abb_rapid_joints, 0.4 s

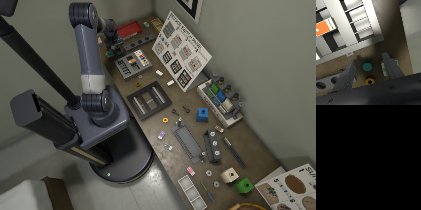R joints -57 45 89 0 46 151, 309 385 93, 0 0 -100, -100 8 0, 57. Torso joints 540. Base. Camera 128 -507 1122, 19 37 -91, 86 -51 -3
MoveAbsJ [-57.0,45.2,88.9,-0.1,45.9,151.5], vmax, fine, tool0;
g_MoveTo 56.8;
Set_torso [539.7];
Set_base [0.0,0.0,0.0];

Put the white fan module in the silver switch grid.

MoveAbsJ [-64.5,50.6,81.8,0.1,47.3,161.6], vmax, fine, tool0;
Set_base [0.0,-0.1,0.0];
